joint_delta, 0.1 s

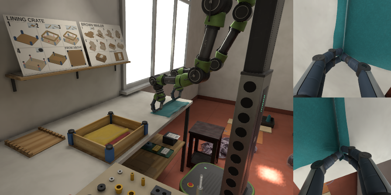R joints -9 14 64 0 -102 0, 528 -148 25, 28 4 -96, 95 15 28, 0, tips 0 -7 145, 12 5 147, -12 5 147. L joints -2 3 78 5 -104 12, 467 204 25, 28 5 -96, -95 -15 -28, 0, tips 0 2 145, 12 -6 147, -12 -6 147. Torso joints 760. Base. Camera -348 1241 553, 63 -72 -31, -75 -66 2

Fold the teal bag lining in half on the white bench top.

R499514472500512501500t500508495i500494496m500493496 L502515475500505497500t500492495i500508496m500507496 B500500500
